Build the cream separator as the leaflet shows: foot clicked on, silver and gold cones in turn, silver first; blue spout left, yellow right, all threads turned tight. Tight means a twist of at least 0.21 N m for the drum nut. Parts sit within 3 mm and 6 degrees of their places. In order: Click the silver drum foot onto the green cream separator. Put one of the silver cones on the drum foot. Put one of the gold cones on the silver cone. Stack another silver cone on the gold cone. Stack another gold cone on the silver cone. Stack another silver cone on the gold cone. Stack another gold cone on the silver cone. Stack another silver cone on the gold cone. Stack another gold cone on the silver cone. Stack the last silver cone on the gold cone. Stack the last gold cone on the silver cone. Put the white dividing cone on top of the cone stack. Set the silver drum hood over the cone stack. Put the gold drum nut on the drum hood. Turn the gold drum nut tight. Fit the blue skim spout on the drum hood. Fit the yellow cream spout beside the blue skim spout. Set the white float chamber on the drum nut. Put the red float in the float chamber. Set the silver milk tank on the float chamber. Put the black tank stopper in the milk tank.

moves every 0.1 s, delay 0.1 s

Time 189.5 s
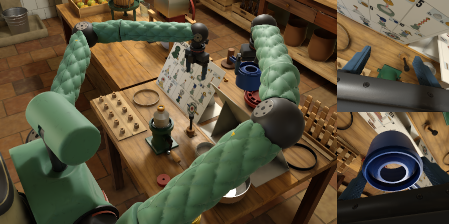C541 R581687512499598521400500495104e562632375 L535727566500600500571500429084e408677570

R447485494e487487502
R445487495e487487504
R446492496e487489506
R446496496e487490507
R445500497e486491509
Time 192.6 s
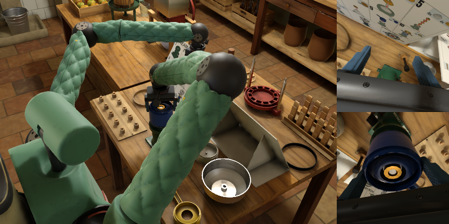C541 R495738512499598520400500495104e532617399 L535727566500600500571500429084e409677570

R500507498
R500505498
hold
hold
hold
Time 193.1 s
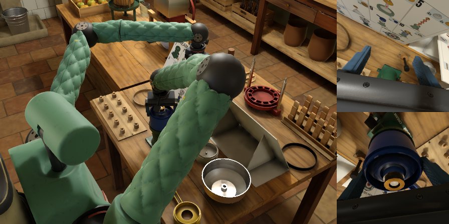C541 R495743512499598521400500495104e533618401 L535727566500600500571500429084e409677570

hold
R499500499
R499502500
hold
R500502499
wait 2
R500498499
R500498499500500500500
hold
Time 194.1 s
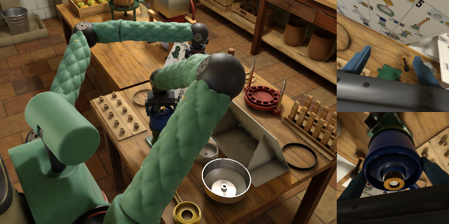C541 R495743512499598521400500495104e533619401 L535728566500600500571500429084e409677570

hold
R499499498501500500510
hold
R499499499500500500500
R500499499
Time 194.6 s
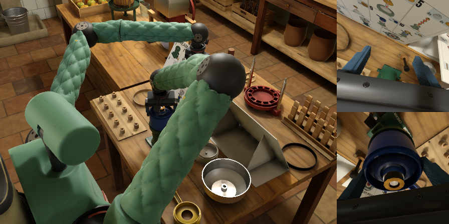C541 R495743512499598521400500495105e533619401 L535727566500600500571500429084e409677570

hold
R500494498
R500487498
R501473498
R503460496
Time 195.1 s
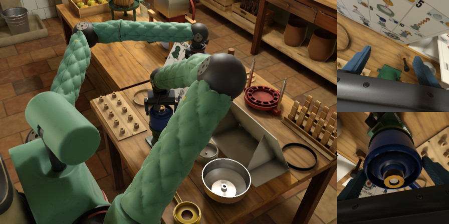C541 R495740512499598521400500495110e533618400 L536728566500600500571500429084e409677570

R512454491499500499500
R523456485498500500500e514498476 L500498498500500500526
R533461480497500500500e519501473 L498498493
R538468477496500500500e521505474 L494497486
R541472475496500500500 L488496474500499500500
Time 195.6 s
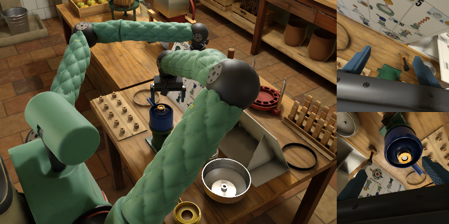C541 R505719507499598518400500495110e538614384 L535727565500600500571500429090e409676570

R541476474496500499500 L484496461500498500500
R543478474496500499500 L481497452500498500500e494497500
R544479473496500500500 L482498448500498500500e496495499
R544481473496500500500 L484499447500498500500e500497499
R545481473496500499500 L485502446500498500500e504497498
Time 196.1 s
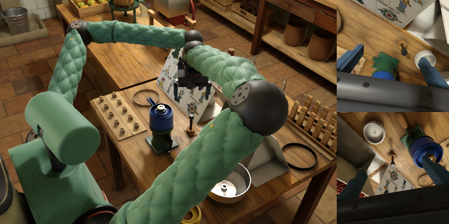C541 R528706493499599511400500495110e548616366 L527727544501600501573500432110e403674570

R544482474496500499500 L486501447499498500500e507494497
R544482473496500500500 L487501446499498500500
R544482473496500500500e512508485 L488503445499498501500
R543484474496500499500e509507487 L490504444500498501500
R534486479496500499500e507506493 L491504445500498500500
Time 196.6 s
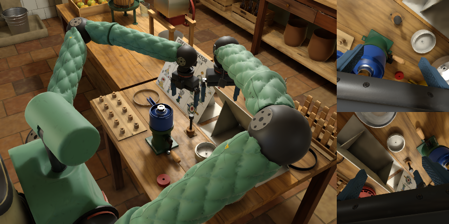C541 R552697479499600504400499495110e555619352 L520729516500600500576500434110e406670568

R521491486 L492504446499498500500
R511494492 L493505446499498500500
L495506447499498500500e532489490
L496508445500498500500e537487487
R500499499 L496509445500498500500e539488485
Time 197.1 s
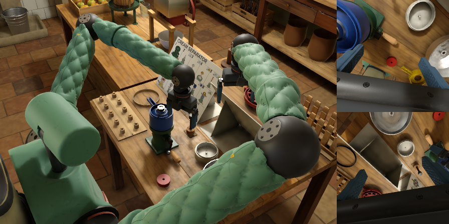C541 R564693473500600501400500494110e557620347 L516732486500600500578500438110e418664564

L498510445499498500500e541490484
L500510447499498500500e543491482
L500512446500498500500e548491479
L501513447500498500500e549493476
L502516447499498500500e550495473
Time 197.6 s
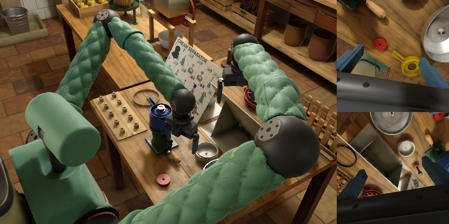C541 R564693473500600501400500495110e557620347 L515739457500600501581500441110e440656553

L503519447499498500500
L505521450
L506523453500499500500
L506528455500498500500e549507467
L506532458499498499500e546510467
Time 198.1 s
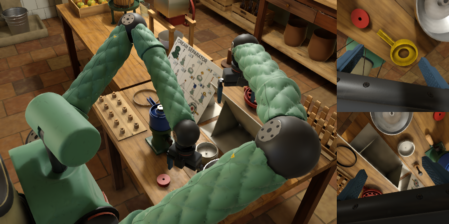C541 R564693473500600501400500495110e556620347 L518750430499600501582501443110e468653536

L505536466499499499500
R498498500 L505539475
L503535485
L501524493
L499513499
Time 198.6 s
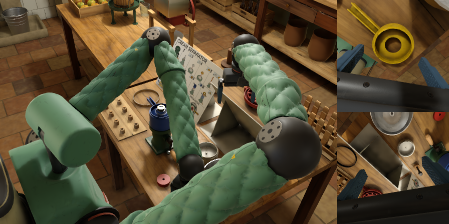C541 R564693472500600501400500495110e556620347 L521770413500600501584501445110e489660521

L498503500
L498499500500499500500
hold
hold
L499499500
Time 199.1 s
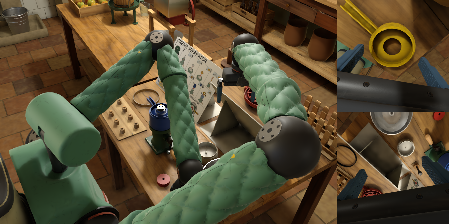C541 R564693472500600501400500495110e556620347 L521773413500600500584500446110e491662520

hold
R497498502 L498499501
hold
L498499501
hold
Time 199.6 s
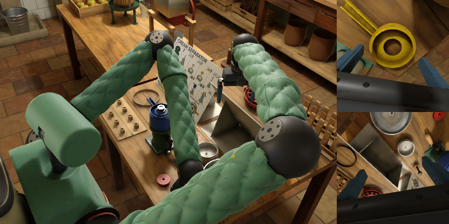C541 R564693473500600501400500495110e556620347 L521773413500600500584500446110e491662520

hold
R498498501 L499505500
L499513500e505508501
L499520500
L499522500
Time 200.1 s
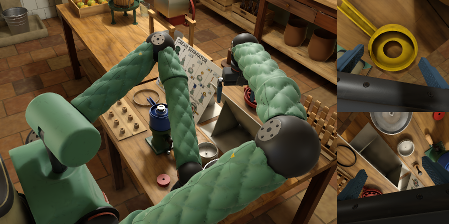C541 R563693473500600501400500495110e556620347 L521778413500600500584500446110e492663520

L499517500
L499509500
hold
L498499500500501499460
L499499500500501499460
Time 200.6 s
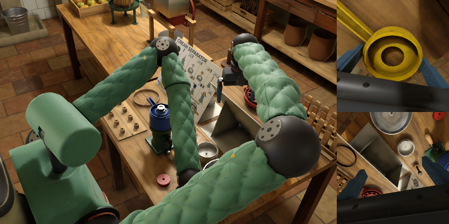C541 R563693473500600501400500495110e556620347 L521785413500600500584500446110e495668519

L499499500500500500460
R499499500 L499499500500499500490
L499498500500500500490
L499490501500500500490
L498481501499501500500
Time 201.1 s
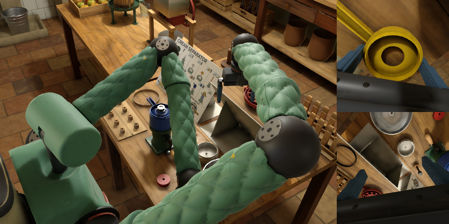C541 R564693473500600501400500495110e556620347 L521784413500600500584500445104e495667519

L497472506499508500500
L496466513500516500500e477488520
L494464521500525500500e471490526
L492467528500532500500
L490469533501535500500
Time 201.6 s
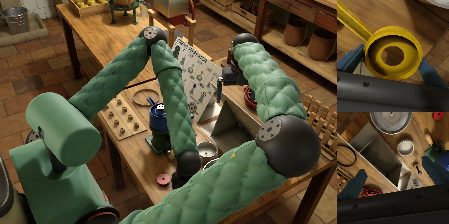C541 R563692473500600501400500495110e556620347 L519768420500600499564500423104e485661527

L489471535501536500500
L490471535500536500500
L490473535500535500500e459509533
L490473537501535500500e457509532
L490474537501534500500e458512530
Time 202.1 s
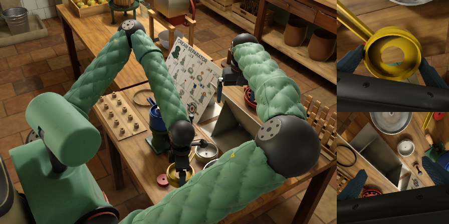C541 R563693473500600501400500495110e556620347 L514753439501600499502499400104e463663546

L489474538501536500500e456514530
L489475538500536500500e457516526
L489476539501535501500e457516525
L490476540501535500500e458517521
L490477538501534500500e460517519
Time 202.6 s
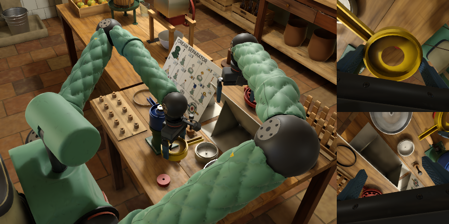C541 R563693474500600501400500495110e556620347 L508740461500600499440500420104e438669561

L489477539501534500500e460518517
L490478539501534500500e462518515
L490479539501534500500e463518513
L489480540501534500500e464519511
L489481541501535501500e464518510
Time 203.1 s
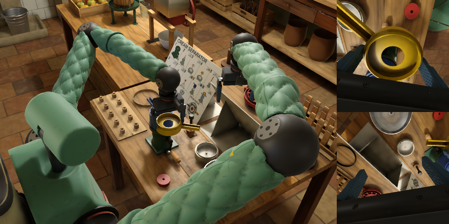C541 R563693474500600501400500495110e556620347 L502728483501600500403501474104e414677570

L489482541500534500500e466518507
L489484542500535500500e467519506
L489489540501533500500e471519505
L490496535501529500500e476518504
L494503524501520500500
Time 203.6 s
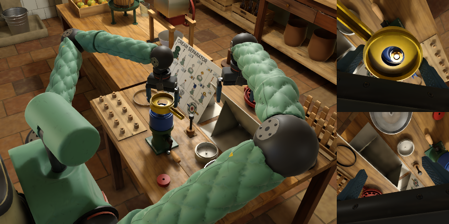C541 R563693474500600501400500495110e556620347 L496721506500600499407501536104e394687573

L497508512501510500500
L499506504
L500501500500501500500
hold
hold
hold
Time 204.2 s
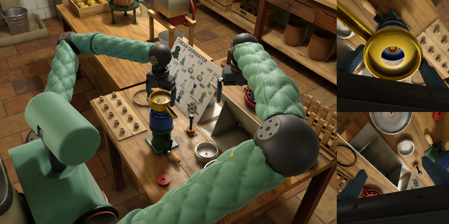C541 R563693474500600501400500495110e557620347 L495724512500600500413500549104e388691574

hold
L500498497
L501498496
hold
hold
hold
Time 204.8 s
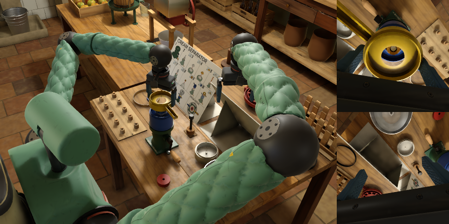C541 R563693474500600501400500495110e557620347 L495724511500600500413500549104e389691574

L499503499
L499509500
L499516500
L499520499
L499517499
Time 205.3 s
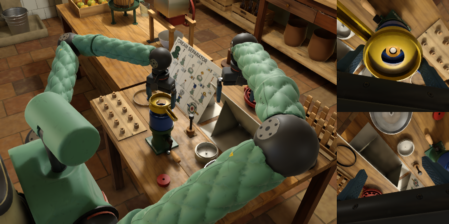C541 R563693474500600501400500495110e557620347 L495728512500600500413500549104e388693575

L500510498e500503501
L500506498
L500504498
L500502499
hold
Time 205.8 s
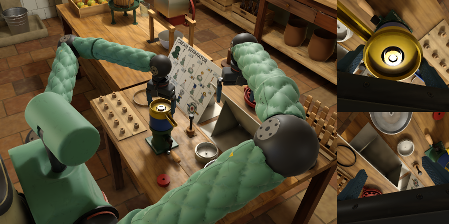C541 R563693473500600501400500495110e557620347 L495735512500600500413500549104e388695575

hold
L500499499
hold
hold
hold
L499499498500500500510
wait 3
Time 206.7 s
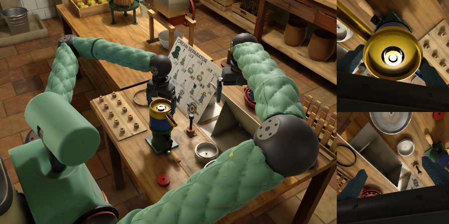C541 R563693474500600501400500495110e557620347 L495735512500600500413500549110e388695575

L500498499
R498504499500498500500 L500493499
R497511501500496500500 L500486499
R495522504500492500500 L500476500
R492531507500487500500e513515519 L499468502
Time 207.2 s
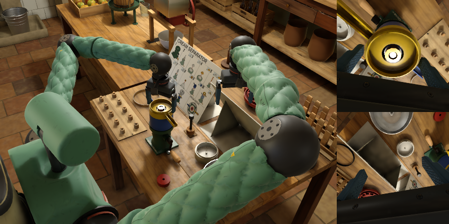C541 R562696474500600500400500490110e558621348 L495731512500600500413500549110e388694575

R491538508500485500500e514517521 L500467513
R490540508500484500500 L500469526
R491540509500484500500 L500476537
R491540509500484500500e516522523 L500481544e487502499
R491540508500485500500e514521523 L500486547e488502499
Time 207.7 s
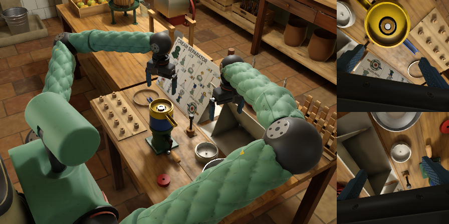C541 R558718480500600499408500462110e565630356 L495716525500600499413500549110e384692574

R490541508501484500500e514523524 L500487549
R490540508501484500500e514525524 L501491548
R491540508500484500500e513526525 L501492549
R491540508500485500500e512526526 L501494549
R490541508500484500500e512527527 L501494550
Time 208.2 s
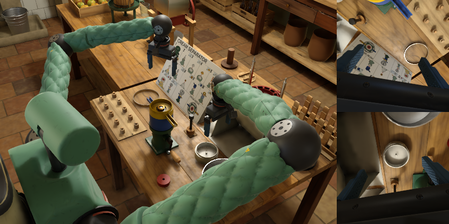C541 R553741485500600499423500436110e571640366 L496711553500600499413500549110e378693574

R491540508501484500500e511528526 L501495549
R491540508501485500500e510529526 L500496549
R491539508500485500500e509530527 L501496547
R491537508500485500500e507528526 L501497544
R493529506501488500500 L501498534
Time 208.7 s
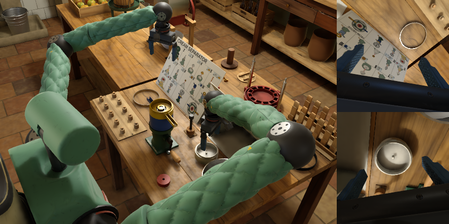C541 R548764490500600499446499416110e576653378 L496710581500600499413501549110e376695574

R495519503501492500500 L501498522
R497507501 L500498509
R499501499500499500500
L500498499
hold
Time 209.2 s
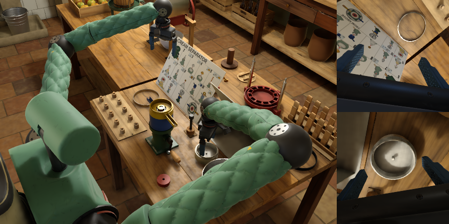C541 R546772492500600500455500411110e577659383 L496710590500600499413500549110e377695574

hold
hold
hold
R500498497
hold
hold
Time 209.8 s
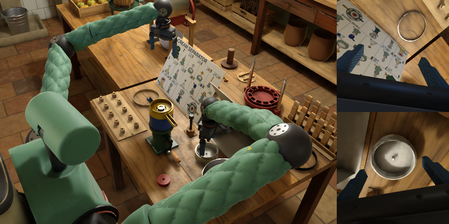C541 R546772492500600500455500411110e577659383 L496710590500600500413500549110e378695574

R500499499
R500503499
R499507498
R499514498
R500519499
